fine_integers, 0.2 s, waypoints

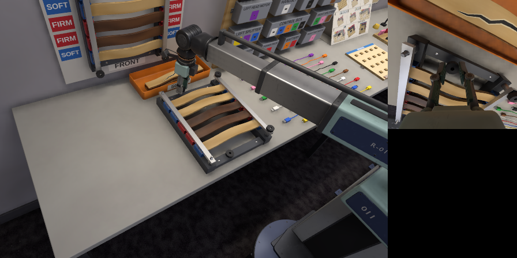R 267 -780 824, 0 0 -100, -87 -49 0, 29. Base. Camera 726 -148 1517, -43 -47 -77, -84 53 14
26673,-77982,82414,27041,-15916,9,2869,0,0,0

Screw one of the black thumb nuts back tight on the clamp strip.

27785,-78094,87414,29118,-11686,26,24,-13,1,-3
